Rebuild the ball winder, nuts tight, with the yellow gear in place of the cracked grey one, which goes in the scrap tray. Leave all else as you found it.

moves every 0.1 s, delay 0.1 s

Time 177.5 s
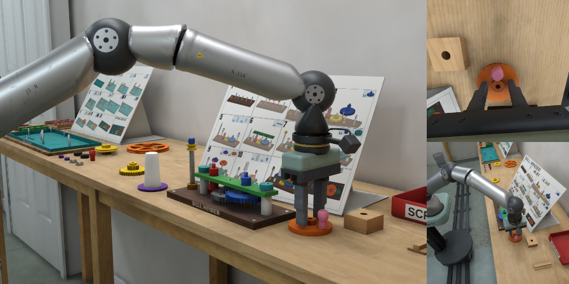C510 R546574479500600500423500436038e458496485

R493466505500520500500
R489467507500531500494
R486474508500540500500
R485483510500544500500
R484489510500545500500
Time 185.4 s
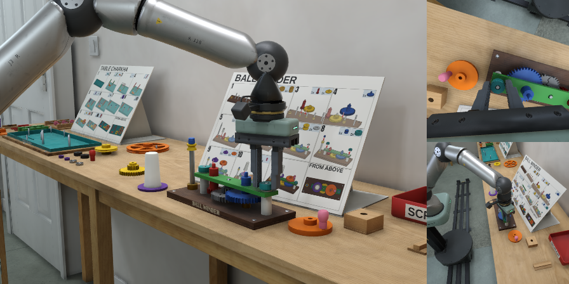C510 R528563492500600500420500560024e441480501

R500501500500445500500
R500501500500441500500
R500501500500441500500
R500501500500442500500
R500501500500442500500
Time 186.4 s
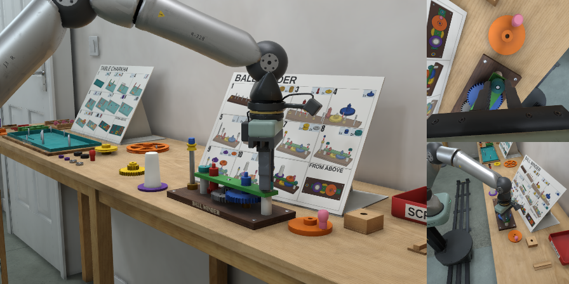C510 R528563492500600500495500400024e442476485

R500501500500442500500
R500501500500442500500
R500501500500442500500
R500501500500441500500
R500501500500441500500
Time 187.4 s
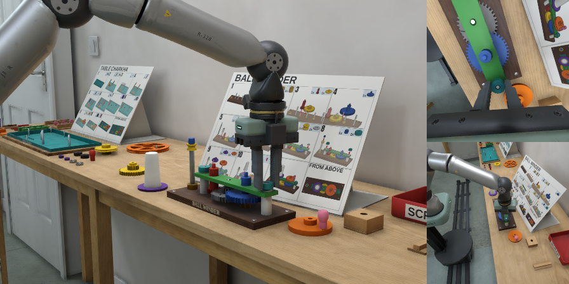C510 R528563492500600500581500558024e444477469

R499501500500442500500
R499501500500446500500
R499501500500467500500
R499501500500489500500
hold
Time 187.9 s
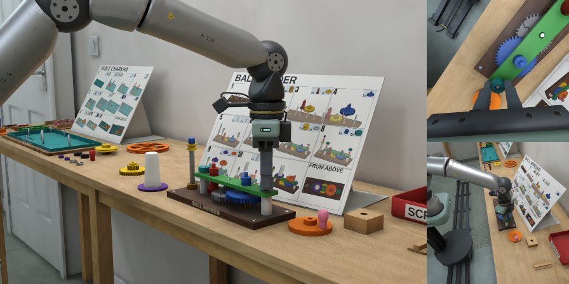C510 R528563492500600500509500600024e445479464

hold
R499501500500525501510
R499501500500550501508
R500501500499559500500
R500499500499559500500
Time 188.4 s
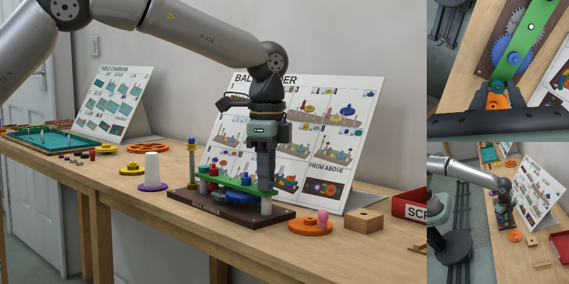C510 R528564492500600500554500584032e445478468

R500499500500558500500
R500500500500558500500
R500500500500558500500
R500500500500558500500
R500500500500558500500
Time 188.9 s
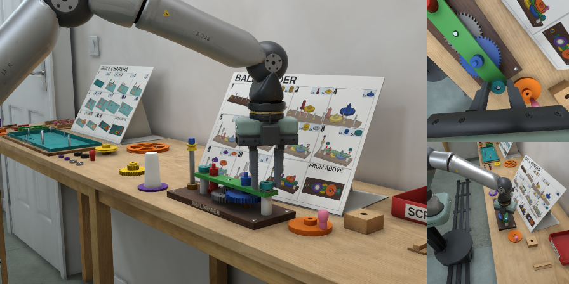C510 R528563492500600500599500488032e443476476

R500500500500558500500
R500500500500558500500
R500500500500558500500
R501500500500558500500
R500500500500558500500
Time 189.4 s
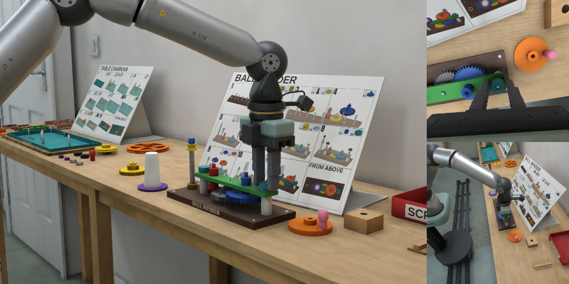C510 R528563492500600500532500405032e442476484

R500500500500558500500
R500500500500558500500
R500500500500558500500
R500500500500558500500
R500500500500558500500
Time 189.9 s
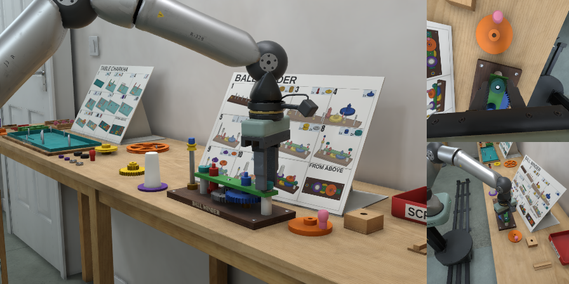C510 R528563492500600500421500439032e441477492

R500500500500558500500
R500500500500558500500
R500501500500558500500
R500501500500558500500
R500500500500550500480
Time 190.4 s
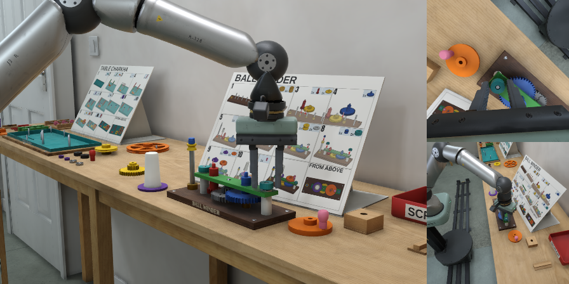C510 R528563492500600500406500534032e441479500

R500500500500508500500
R499500500500464500500
R499500500500445500500
R500500500500441500500
R500500500500441500500
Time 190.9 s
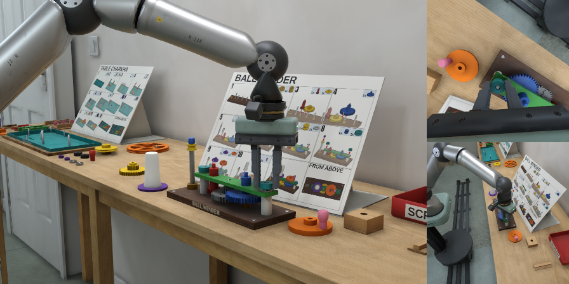C510 R528563492500600500400500505025e441478496

R500500500500442500500
R500500500500442500500
R500500500500442500500
R500500500500442500500
R500500500500442501500
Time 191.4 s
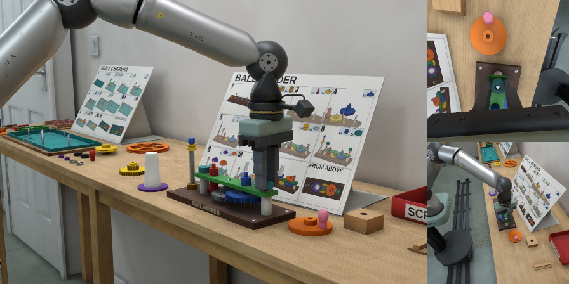C510 R528563492500600500452500412025e442476488

R500500500500442501500
R500500500500442500500
R500500500500442500500
R500500500500441500500
R500500500500441500500
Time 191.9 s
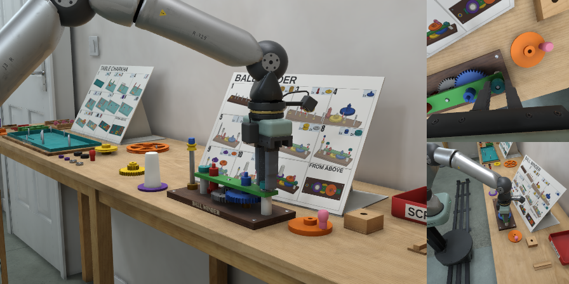C510 R528563492500600500567500426025e443476480

R500500500500442500500
R500500500500442500500
R500500500500442500500
R500500500500442500500
R500500500500442500500e503504483
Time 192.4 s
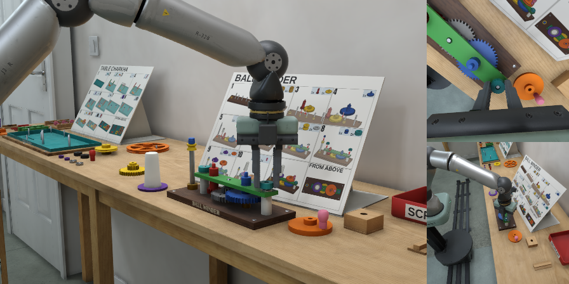C510 R528563492500600500598500517025e444477473

R500500500500442500500
R499500500500442500500
R499500500500442500500
R499500500500446500500
R499500500500467500500
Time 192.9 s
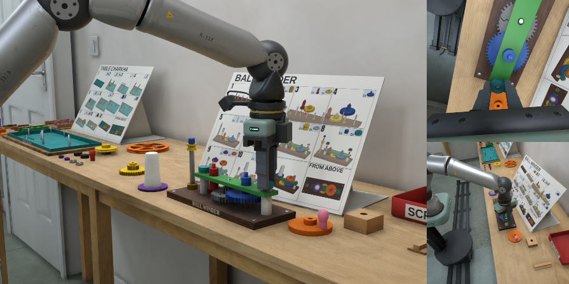C510 R528563492500600500528500596025e445479465

R499500500500489500500
hold
hold
R499500500500525500510
R499500500500550500507
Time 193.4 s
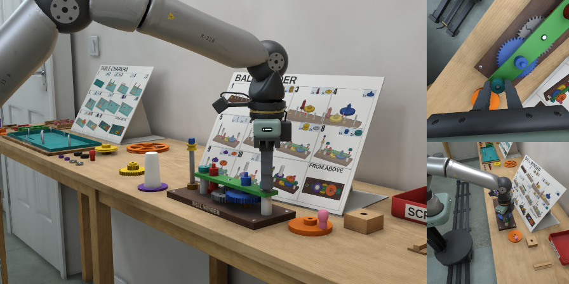C510 R528563492500600500514500599030e445479465

R500500501500558500500
R501500500500559500500
R501500500500558500500
R500500500500558500500
R499500500500558500500
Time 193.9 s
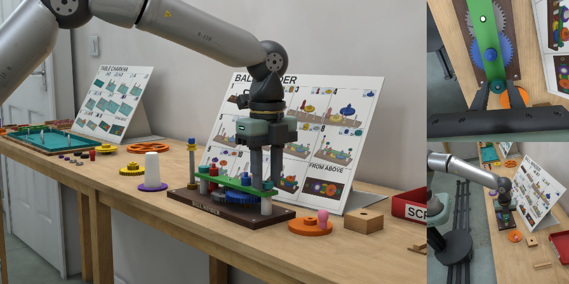C510 R528563492500600500595500532032e444477473

R499500500500558500500
R500500500500558500500
R501500500500558500500
R501500500500558500500
R500500500500558500500
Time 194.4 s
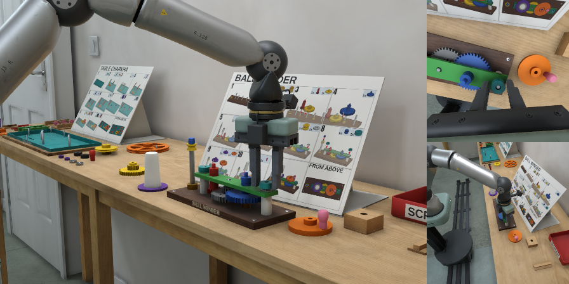C510 R528563492500600500570500428032e442476481

R500500500500558500500
R500500500500558500500
R500500500500558500500
R500500500500558500500
R500500500500558500500
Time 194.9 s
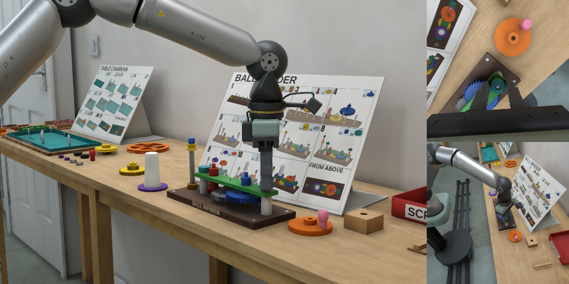C510 R528563492500600500466500406032e442476489

R500500500500558500500
R500500500500558500500
R500500500500558500500
R500500500500558500500
R500500500500558500500
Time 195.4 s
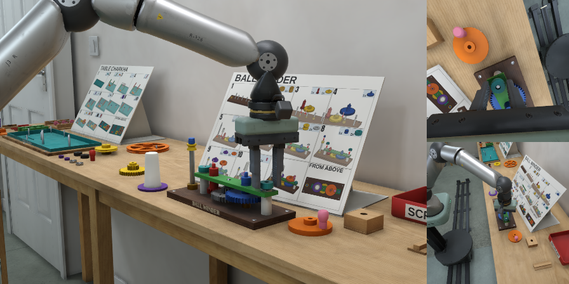C510 R528563492500600500400500501032e441478497

R500501500500558500500
R499500500500550500481
R500500500500508500500
R500500500500465500500
R500500500500445500500
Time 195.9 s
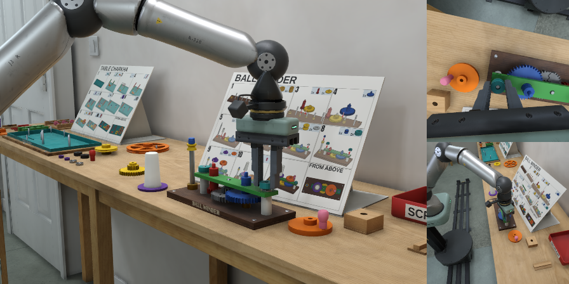C510 R528563492500600500412500547025e441479499

R500500500500441500500
R500500500500442500500
R500500500500442500500
R500500500501442500500
R500500500500441500500
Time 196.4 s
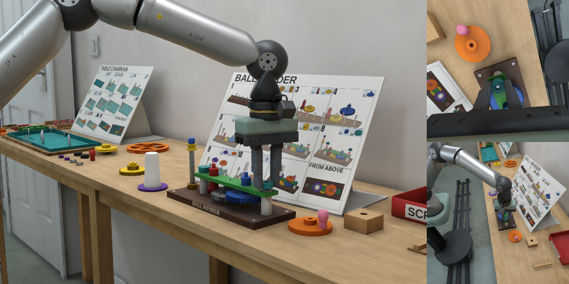C510 R528563492500600500419500442025e441477491

R500500500500442500500
R500500500500442501500
R500500500500442500500
R500500500500442500500
R500500500500442500500
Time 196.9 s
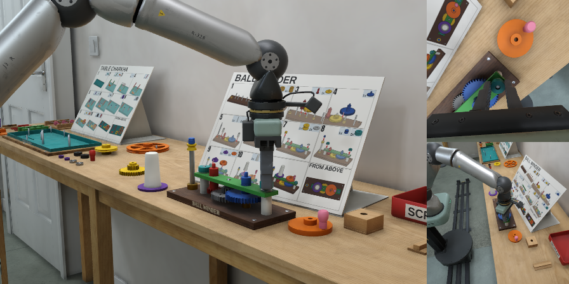C510 R528563492500600500517500401025e442476484

R500500500500441500500
R500500500500442500500
R500500500500442500500
R500500500500442500500
R500500500500442500500
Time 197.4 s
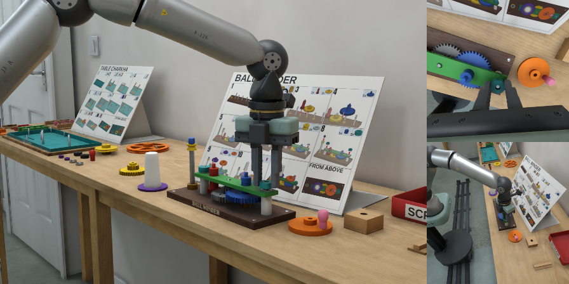C510 R528563492500600500596500473025e443476476

R500500500500442500500
R500500500500442500500
R500500500500442500500e503503483
R499500500500442500500
R499500500500442500500
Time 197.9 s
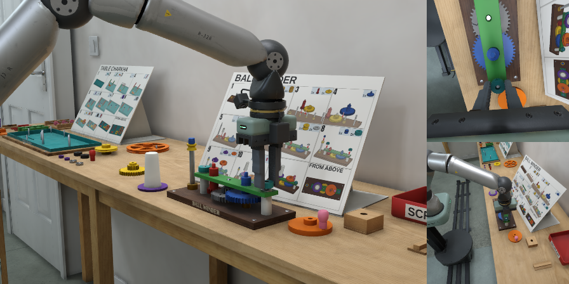C510 R528563492500600500558500582025e445478467

R499500500500446500500
R499500500500466500500
hold
hold
R499501500500500500500
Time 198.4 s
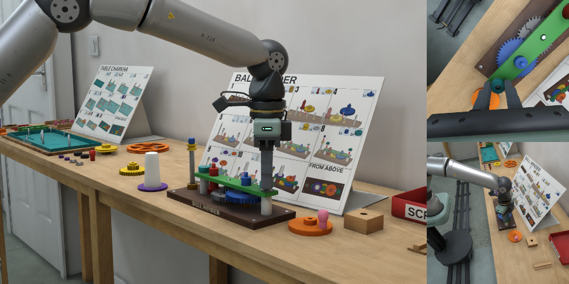C510 R528563492500600500509500600025e445479464

hold
hold
R499501500500526500510
R499501500500551500507
R500500500499558500500
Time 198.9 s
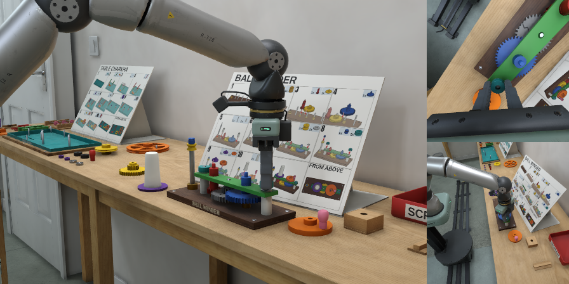C510 R528563492500600500534500594035e445478466

R501499500500558500500
R500500500500558500500
R500500500500558500500
R500500501500558500500
R500500500500558500500
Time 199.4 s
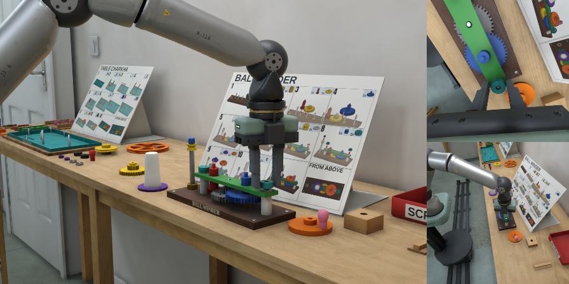C510 R528563492500600500600500510032e443476475

R500500500500558500500
R500500500500558500500
R500500500500558500500
R500500500500558500500
R500500500500558500500
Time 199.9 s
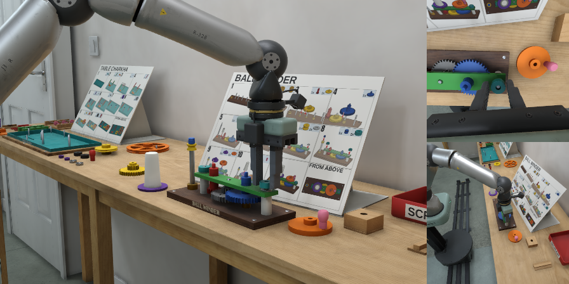C510 R528563492500600500552500415032e442476482

R500500500500558500500
R500500500500558500500
R500500500500558500500
R500500499500558500500
R500500500500558500500
